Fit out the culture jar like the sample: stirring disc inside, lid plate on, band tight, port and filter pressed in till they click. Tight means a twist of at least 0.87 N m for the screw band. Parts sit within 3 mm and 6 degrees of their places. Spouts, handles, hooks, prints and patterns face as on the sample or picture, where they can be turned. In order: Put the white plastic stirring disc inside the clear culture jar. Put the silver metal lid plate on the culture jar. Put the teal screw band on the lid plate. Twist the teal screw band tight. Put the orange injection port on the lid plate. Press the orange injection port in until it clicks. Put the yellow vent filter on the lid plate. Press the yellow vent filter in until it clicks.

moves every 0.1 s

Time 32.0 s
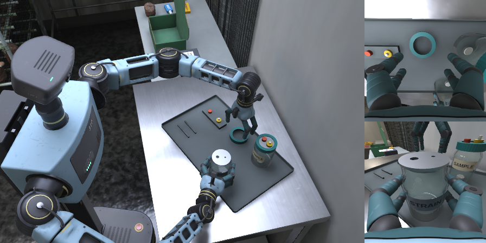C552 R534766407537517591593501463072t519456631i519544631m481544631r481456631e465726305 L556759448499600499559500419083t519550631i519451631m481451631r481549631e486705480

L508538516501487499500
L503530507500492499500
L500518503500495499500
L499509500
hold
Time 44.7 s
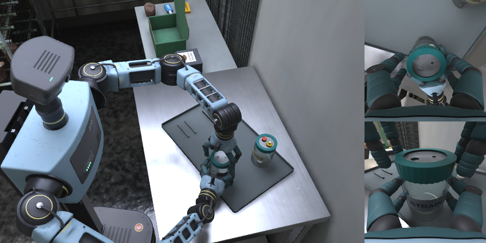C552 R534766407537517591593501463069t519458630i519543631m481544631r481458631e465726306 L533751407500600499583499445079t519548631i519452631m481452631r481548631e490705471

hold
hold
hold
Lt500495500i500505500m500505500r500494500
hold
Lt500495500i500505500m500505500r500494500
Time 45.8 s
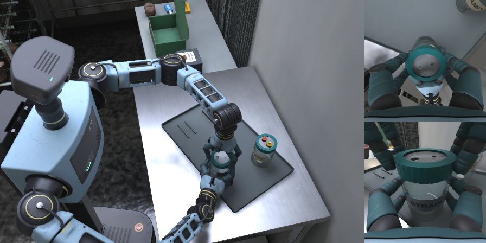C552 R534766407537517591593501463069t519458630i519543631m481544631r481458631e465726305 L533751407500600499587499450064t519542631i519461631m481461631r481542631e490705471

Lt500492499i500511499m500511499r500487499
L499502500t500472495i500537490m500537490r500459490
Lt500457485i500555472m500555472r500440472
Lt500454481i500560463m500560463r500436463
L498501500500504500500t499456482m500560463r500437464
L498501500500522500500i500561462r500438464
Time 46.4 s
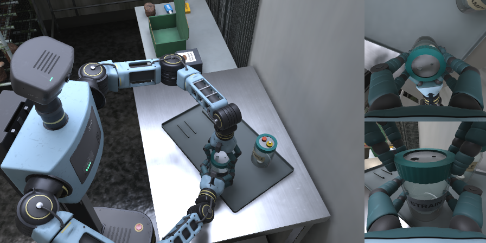C552 R534766407537518591593500463069t519458630i519543631m481544631r481458631e465726306 L533751407500600499586499448058t519537630i519464631m481464631r481538631e490705471

L498501500500543499500t499457483
L499502500500560499500
L498502500500568499500
L498501500500571499500
L498501500500572498500
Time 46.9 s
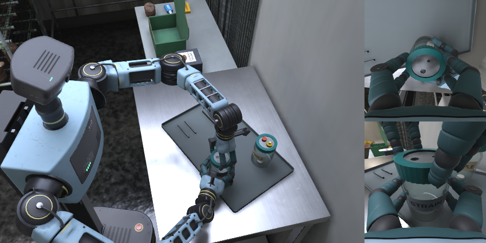C552 R534766407537518591593500463069t518458630i519543631m481544631r481458631e465726305 L533751407499600499523499403058t520537630i519464631m481464631r481538631e490704470

L498501500500572498500
L498502500499572498500
L498501500499573499500
L498501500499571499500
L498501500499562499500
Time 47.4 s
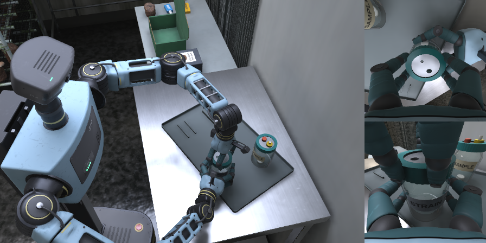C552 R534766407537518591593500463069t518458630i519543631m481544631r481458631e465726305 L534751407500600499441499419058t520537630i519463631m481464631r481538631e490703471

L498502500499551499500
L498502500499539499500
L498502500499531499500
L498501500499526500500
L498502500499524500500
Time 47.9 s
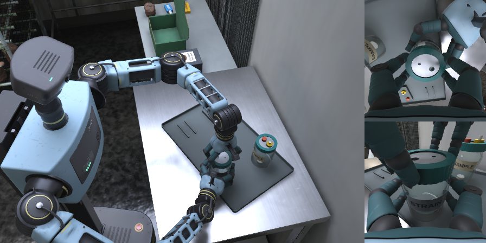C552 R533766407537518591593500463069t518458630i519543631m481544631r481458631e465726305 L534751407500600499406500466058t520537630i519463631m481463631r481538631e490703471

L498502500499523500500
L497502500499522499500
L497501501499518500500
L498502501499514500500
R499499500500500500500 L499500500500497500500
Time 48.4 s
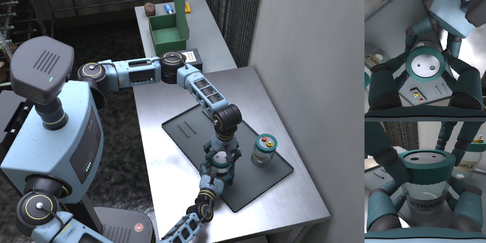C552 R533766407538518591592500462069t519457630i519543631m481543631r481458631e465726305 L534751407500600499401500489058t520537630i519463631m481463631r481538631e490703471

hold
hold
hold
hold
L499500500499505500500
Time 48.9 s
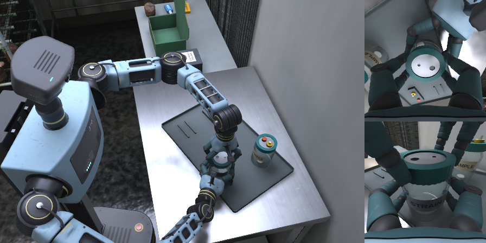C552 R533766407537518591593500462069t519458630i519543631m481543631r481458631e465726305 L534751407500600500402500482058t520537630i519463631m481463631r481538631e490702470

L499500500499511500500i501561462m501561462r501439464
L499500500499516500500
L499500500499518499500
L499500500499514499500
hold
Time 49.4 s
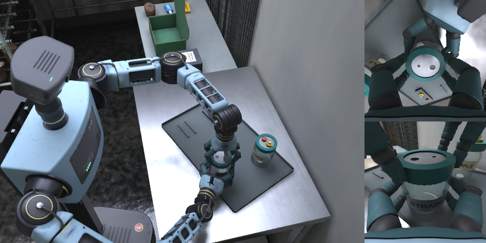C552 R533766407538518590592500461069t519458630i519543631m481543631r481458631e465726305 L534751407500600500400500500058t520537630i519463631m481464631r481538631e490702470

Li501561462m501560463r501438464
Li501561462m501560463r501438464
Li501561462m501560463r501438464
Li501561462m501560463r501438464
L499500500499507500500i501561462m501560463r501438464
L499500500499515500500i501561462m501560463r501438464
L499500500499518500500i501561462m501560463r501438464
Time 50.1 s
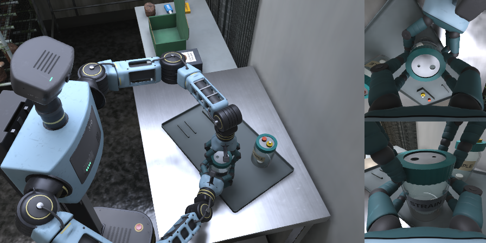C552 R534766407539518590592500460069t519458630i519543631m481543631r481458631e464727305 L534751407500600500400500504058t520537630i519463631m481464631r481538631e491702470

L498500500499515499500i501561462m501560463r502438464
Li502561462m502560463r502438464
Lt498457484i502561462m502560463r502438464
Li502561462m502560463r502438464
L499500500i502561462m502560463r502438464
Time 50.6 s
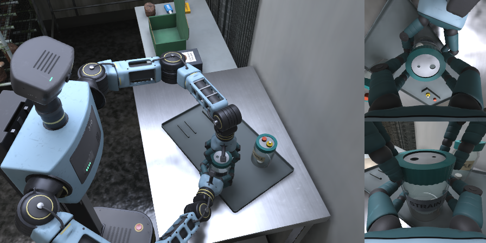C552 R534766407541519589591500458069t519457630i519543631m481543631r481457631e464728305 L534751407500600500401500513057t520537630i519463631m481464631r481538631e490702470

Rt500544488i500438471m500438471r500562470 Lt498466490i502551476m502550477r502449478
Rt500538492i500445479m500444479r500555478 Lt499488498i501520496m501519496r501480497
Rt500533494i499451484m499450484r499549483 Lt500501500i500499500m500499500r500501500
Rt500530496i499455487m499454487r499545487 Lt501503500i500497500m500497500r500503500
Rt500528496i499458489m499457489r499542488 Lt500505500i500496500m500496500r500505500
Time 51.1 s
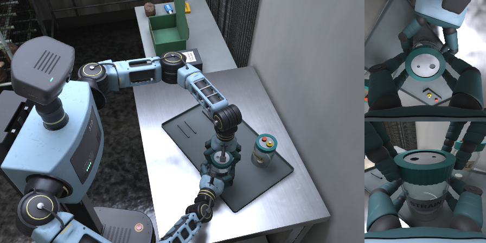C552 R534766407539518590592500460070t519457631i519543631m481543631r481457631e464727305 L534752407500600500401500516064t521540630i519459631m481460631r481541631e490702471

Rt500527497i499460490m499459490r499540490 Lt499510500i500491500m500490500r500510500
Rt500526497i499462491m499461491r499539491 L498499500500502500500t498510501m500489500r500509500
Rt500525498i499463492m499462492r499537492 Lt498505501i500495500m500494500r500504500
Ri499464492m499463492
Rt500524498i499464493m499464493r499536493 Lm500501500
L499498500
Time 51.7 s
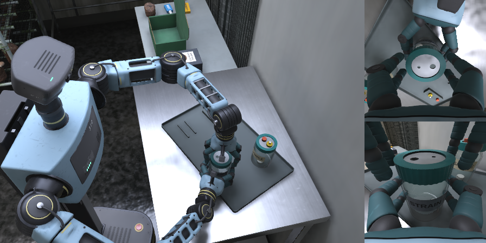C552 R534766407537518591593500462070t519456631i519543631m481543631r481457631e465726305 L534752407500600499402500518080t519548631i519452631m481452631r481548631e490702471

Ri499465493m499465493r499535493 L499492500
L499486502500499500500
Rt500523498i499466493 L498484514497495500500
L497487529494489501500t500496500i500504500m500504500r500496500
R500496499500502500500 L496494549488480501500t500494501i500510501m500510501r500489501
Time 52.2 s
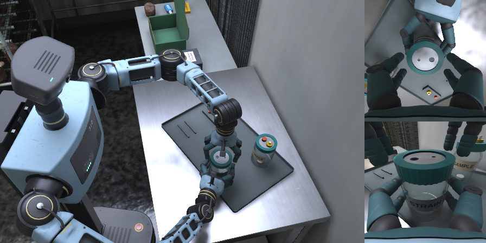C552 R534766407537518591593500462071t519456631i519543631m481543631r481457631e465726305 L534748409500600498401500515080t519548631i519452631m481452631r481548631e489701474

R500494499500506500500 L496501563483472500500t500495500i500505500m500505500r500494500
R502493497500513500500 L495507571479464498500t500499500i500501500m500502500r500498500
R503494495500519499500 L494510574476459496500t500493499i500510499m500510499r500490499
R504496492500523499500 L492512574475455493500t500496500i500504500m500505500r500495500
R505496490500525499500 L492512573475454490500t500495500i500505500m500505500r500495500
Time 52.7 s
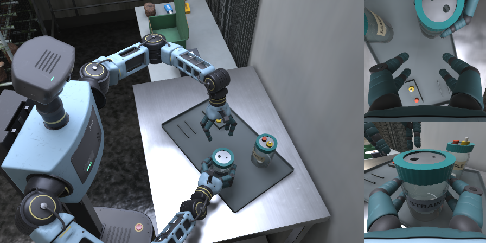C552 R535764406552518583585500447071t519456631i519543631m481544631r481457631e459734303 L533750436511595471406501467060t519539631i519463631m481463631r481537631e469704502

R506497489501527500500 L492513573477453486500t500495500i500504500m500504500r500497500
R506498489501528499500 L492514572478453484500t500495500i500505500m500505500r500495500
R507500488501528500500 L492516572481454482500t500495500i500505500m500505500
R507500487500528499500e454545549 L492517569484458481500t500495500i500505500m500505500r500495500
R508501487500528500500e457537556 L493517562489464482500t500495500i500505500m500505500r500495500
